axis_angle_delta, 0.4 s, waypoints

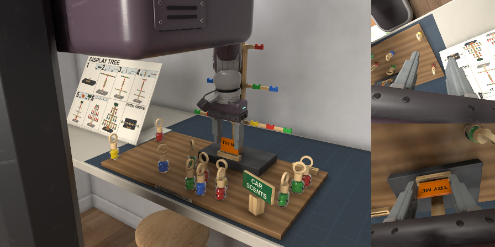R 429 16 93, 8 0 -100, -1 100 0, 55. L 274 385 341, 0 0 -100, 56 83 0, 46. Base. Camera -295 -415 432, 74 59 -32, 62 -78 -1

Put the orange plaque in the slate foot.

right position: 0.0 0.1 -0.6; rotation: -0.76 0.63 0.15 0.2; gripper: 4.5
left position: 0.0 0.0 0.0
base: 0.0 0.0 0.0
